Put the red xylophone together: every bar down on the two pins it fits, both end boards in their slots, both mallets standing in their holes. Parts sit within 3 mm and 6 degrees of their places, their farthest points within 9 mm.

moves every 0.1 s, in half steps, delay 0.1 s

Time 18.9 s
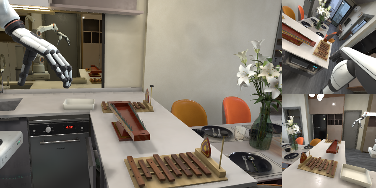C514 R413545461499600500599501512136t521485675i530648677m506649678r482650673l460647646e305506518

hold
R500494500
R500480500e500482500
R500462500e500464500
R498450502e500456500
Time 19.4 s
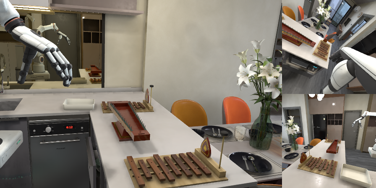C514 R413542461499600500599501512136t521485675i530648677m506649678r482650673l460647646e306505518

R498452502e500458500
R500458500e500458500
R500474500e498462502
hold
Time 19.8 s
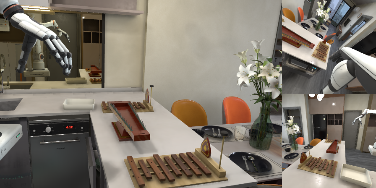C514 R413533461500600500599500512136t521485675i530648677m506649678r482650673l460647646e306496518

hold
hold
hold
hold
B502500500
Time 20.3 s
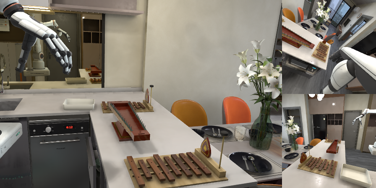C514 R413532461499600500599501512136t521485675i530648677m506649678r482650673l460647646e305493518

B510500500
B524499500
B538499500
B549499499
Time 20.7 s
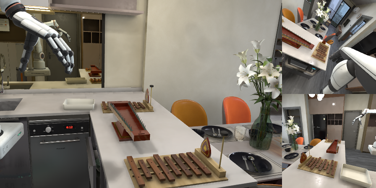C514 R416531462500600500599500512136t521484675i530648677m506649678r482650673l460647646e310493519

B557498499
B561498500
B561498500
B558499499
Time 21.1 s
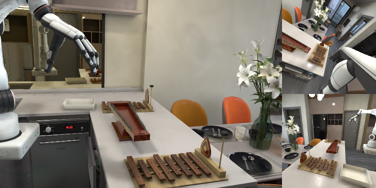C514 R440532464500600500599500512136t521484675i530648677m506649678r482650673l460647646e333493521

B552499499
B543499500
B531499500
B517499500
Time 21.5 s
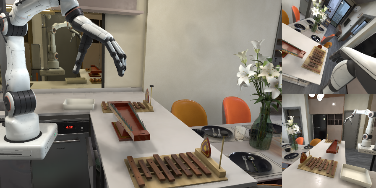C514 R462532466499600500599501512136t521484675i530648677m506649678r482650673l460647646e356493523

hold
hold
hold
hold
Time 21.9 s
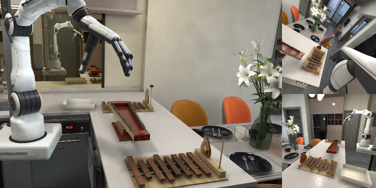C514 R468532466499600500599501512136t521484675i530648677m506649678r482650673l460647646e360493523

hold
hold
hold
hold
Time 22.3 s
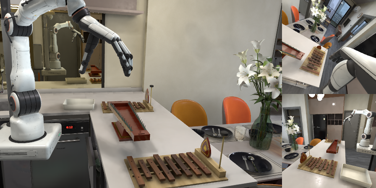C514 R468532466499600500599501512136t521484675i530648677m506649678r482650673l460647646e360493523

Rr500499500
Ri502500500m501500500r500474501l501492504
Ri503500500m502500500r501432485l504456509
Ri503500500m503500500r503413443l509416484
Rr503441428l509420443
Rr503477446l506459435
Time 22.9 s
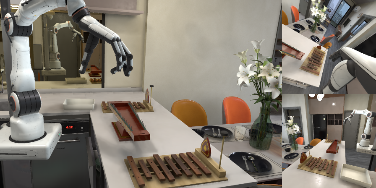C514 R468532466499600500599501512136t521484675i533648677m508649678r483578653l463596654e360493523

Rl501494461
Rr500499496l500502485
Rt500502501i500495501m500498500r500501493l501501494
R504490502t500507501i500489501m500492500
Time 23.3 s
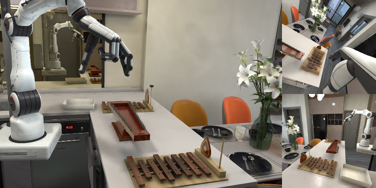C514 R468532466499600500599500512136t521484675i533648677m509649678r486556600l470555589e360493523

R510482505500498500500t500513502i500486501m500488500r500501496
R515486508t500514501i501489500m500488500
R521498508500496500500i501489500m500488500
R531516511500494498500i500490500m500488500
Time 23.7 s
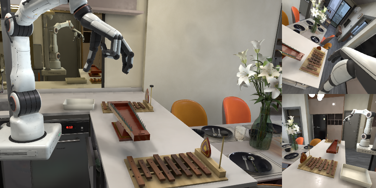C514 R470529467499600500599501513118t521496678i533633678m509637678r486557594l470556585e362493522

R541532514500494498500t500503498i500489500m500488500
R541544516500494498500t500508500i500489500m500488500
R539548514500494496500t500511500i500489500m500488500
R535552514500494496500t500512500i500489500m500488500
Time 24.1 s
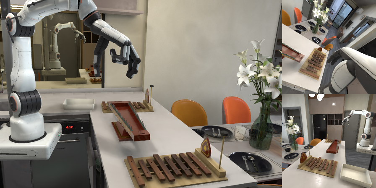C514 R478536470500600500598500517095t522504677i534620678m509622678r486557594l470556585e365493519

R533554513502494498500t500510500i500488500m500488500
R529558511500496498500t500510500i500488500m500488500
R525558509500496496500t500510500i500487500m500488500
R521558510t500510500i500494500m500488500
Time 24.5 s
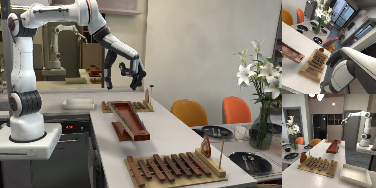C514 R485548472500600501598500522067t521518677i534604678m509607678r486557594l470556585e368493517

R521560508500498498500t500511500i500494500m500495500
R519562508500496498500t500511500m500495500
R517562508t500512500
R514562505500498498500t500505499i500496499m500495499r500500499l500500499
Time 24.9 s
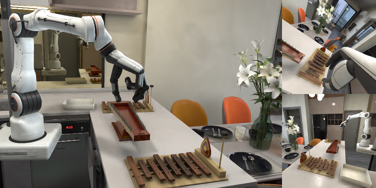C514 R490561474501600501597499524044t522531677i534595678m509596678r486557594l470556585e371493516

R514564505500498498500t500501500i500499500m500499500l500499500
R512564505t500502500
R512562505498498498500
R510564505
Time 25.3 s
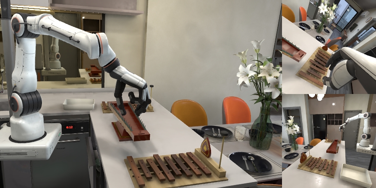C514 R493573475502600501597498526036t522536677i534593678m509593678r486557594l470555585e374494514

R508564503500498498500
R506564503
R506564503
R506564505
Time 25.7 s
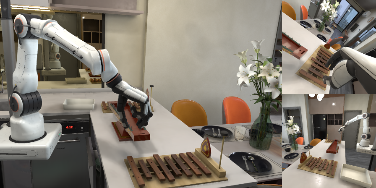C514 R496589476502600501596498527033t522539677i534594678m509594678r486557593l470555585e378495511

R506564503500498498500
R504562502
R502564500
R502564502
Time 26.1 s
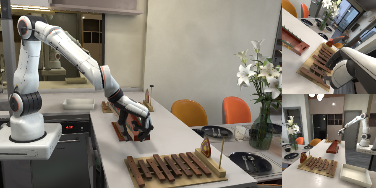C514 R497602477502600502596497528033t522539677i534594678m509594678r486557593l470555585e384496508

R502564502
R502562500
R500562500
R500554502
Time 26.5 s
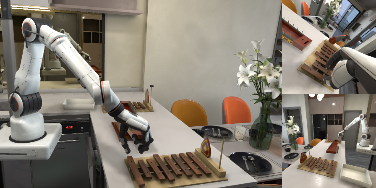C514 R498618477502600502596497528033t522539677i534594678m509594678r486557593l470555585e390498505

R500542502
R498534502
R498528500
R498516500
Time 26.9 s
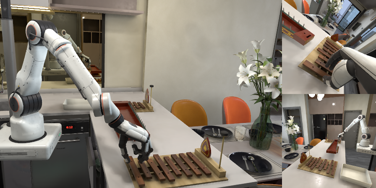C514 R498628477503600502596497528033t522539677i534594678m509594678r486557593l470555585e395501502

R498504500
hold
hold
hold
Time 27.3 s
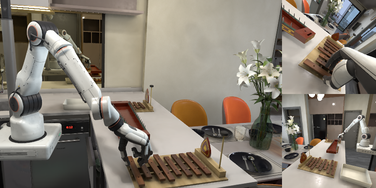C514 R498630477503600502596497528033t522539677i534594678m509594678r486557593l470555585e396501501

hold
hold
R498496502
hold
hold
R498498500
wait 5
R498516500
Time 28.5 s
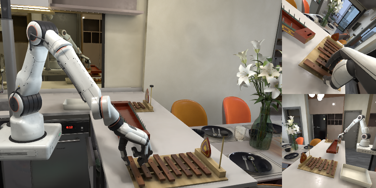C514 R498630477503600501596497528033t522539677i534594678m509594678r486557593l470555585e396501501

R498532500
R498534502498500500500
R498520500
R488508499
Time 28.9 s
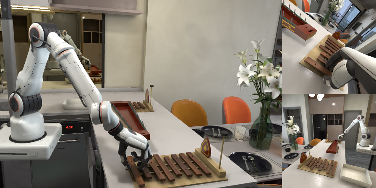C514 R498636477503600501596497528033t522539677i534594678m509594678r486557593l470555585e399502500

R480500496
R480498496
R484498496
R498500500
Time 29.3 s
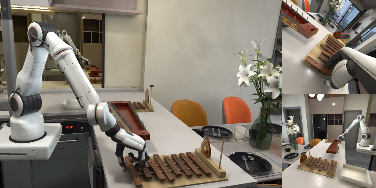C514 R495636476503600501596497528034t522539677i534594678m509594678r486557593l470555585e398502500

R512502505
R512508505
R502512502
R496510500
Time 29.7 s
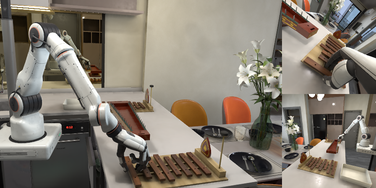C514 R496638477503600500596497528033t522539677i534594678m509594678r486557593l470555585e399503499

hold
Rm501502501
hold
Rm501503501
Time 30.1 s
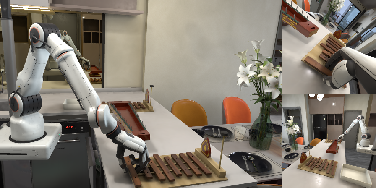C514 R496639477503600500596497528033t522539677i534594678m509593678r486557593l470555585e399503499

Rt500504500i500495500m500497500
Rt500509500i500494500m500495500
Rt499505500i500493500
Rt499505500i500494500m500494500
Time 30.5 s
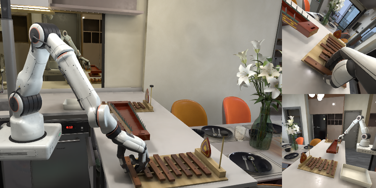C514 R496639477503600501596497528024t522544677i534589679m509590678r486557593l470555585e399503499

Rt500501499i500498499m500499499
Rt501513497i499494498m499495498r500500498l500501498
Rt503523493i498490496m499491496r500500496l501501496
Rt503528490i498487495m499488495r500500496
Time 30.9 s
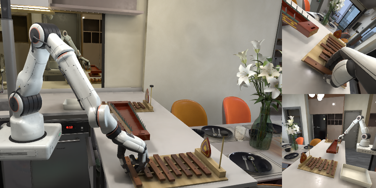C514 R496639477503600501596497528021t521545677i534587678m509588678r486557592l469556584e400503499

R500492500t503527490i498486495r500500496l501501496
R500472502m499487495r500500496l501501496
R497448506i497485496r500501496
R494420517500504500500t503527491r500501496l500501497
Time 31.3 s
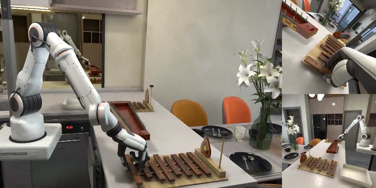C514 R496635477503600501596497528019t521547676i534587678m509588678r486557587l470557578e398502500

R493404529500508500500i497485495r500501496l500501497
R489398549500512500500
R485410565502516502500t503526491i498486495m500488495r499501497l500501497
R486428575502520502500t503525492r499501497l500501497
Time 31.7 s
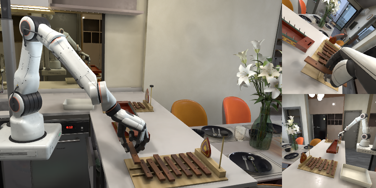C514 R495615485504600500598496521019t521547676i533587678m508587678r486558583l470558575e385496509

R486444579502520502500t503524492i498487496m500489495r499502498
R486456577500518500500r500502498l500501499
R487470569500518500500t503523493m499489496r500502499
R487478565502518502500r500502499
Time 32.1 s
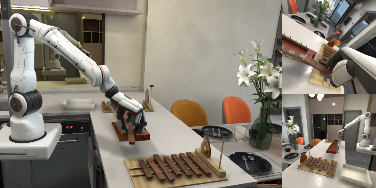C514 R492604501503600499600497507019t521546676i534587678m509587678r486560580l469559572e370493518

R488482563502518502500
R488484561502516500500
R490488561502516500500
R490490561502516502500t502522493i498489496m500491496
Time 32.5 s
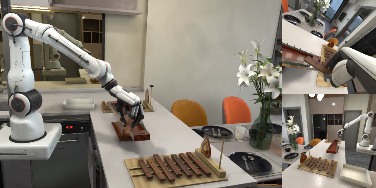C514 R490601514503600500600497494019t521546676i534587678m509587678r486561579l469560572e362493520

R489492565502516502500
R487494567502518500500
R487496567500518500500m499490496
R486498579500522500500t503523493i498488497
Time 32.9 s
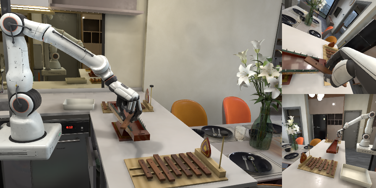C514 R487599529503600500598497481019t521546676i533587678m509587678r486561579l469560572e358493519

R484500595502526500500
R483502605502528500500
R481504607502528502500
R481506611502528502500t502522493
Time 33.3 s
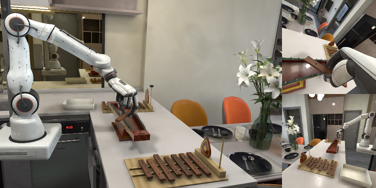C514 R485599546503600499594497465019t521546676i533587679m509587678r486561579l469560572e362493519

R481506611502528502500t502521494i499488496m500491496
R481506611502530502500
R481506611502530502500
R481506611502528504500t502520494i498490497
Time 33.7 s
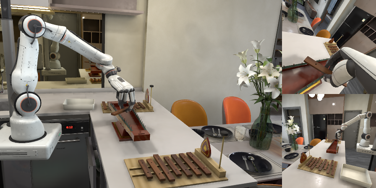C514 R480600573504600498582496443019t521546677i534586678m509587678r486561579l469560572e373494527

R479506610502528504500t502519494m499492497
R479506608502528502500
R481506609502530502500
R481506609502530502500
